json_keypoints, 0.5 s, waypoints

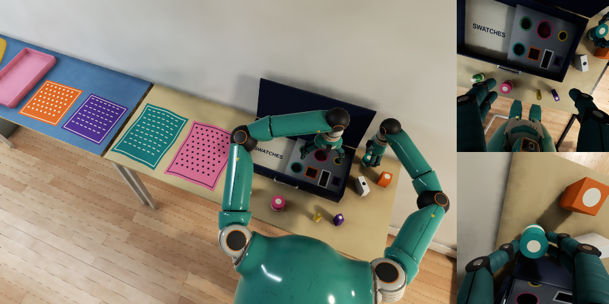R 634 -217 74, 1 0 -100, -97 -22 -1, 37, tips 0 -27 145, 12 27 146, -12 27 146. L 465 5 277, 0 0 -100, 9 -100 0, 118, tips 0 69 146, 12 -66 147, -12 -67 147. Base. Camera -174 132 1329, 47 17 -87, 27 -96 -4
{"right": {"points": [632.4, -218.0, 193.9, 661.5, -211.1, 74.2, 605.6, -223.8, 73.6], "thumb": [0.0, -27.2, 145.1], "index": [11.5, 27.3, 146.5], "middle": [-11.5, 27.1, 146.4]}, "left": {"points": [464.2, 4.7, 397.0, 471.3, -63.9, 277.0, 458.3, 73.5, 277.0], "thumb": [0.0, 68.5, 146.0], "index": [11.5, -66.5, 147.1], "middle": [-11.5, -66.5, 147.1]}, "base": [0.0, 0.0, 0.000]}

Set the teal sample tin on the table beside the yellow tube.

{"right": {"points": [614.9, -172.1, 269.8, 635.9, -164.4, 150.0, 596.3, -179.3, 149.6], "thumb": [0.0, -17.0, 142.5], "index": [11.5, 19.4, 144.5], "middle": [-11.5, 18.4, 144.5]}, "left": {"points": [436.2, 81.4, 350.8, 459.1, 34.0, 230.8, 412.8, 128.4, 230.7], "thumb": [0.0, 54.0, 145.5], "index": [11.5, -44.8, 146.6], "middle": [-11.5, -44.8, 146.6]}, "base": [-0.2, 0.3, 0.000]}
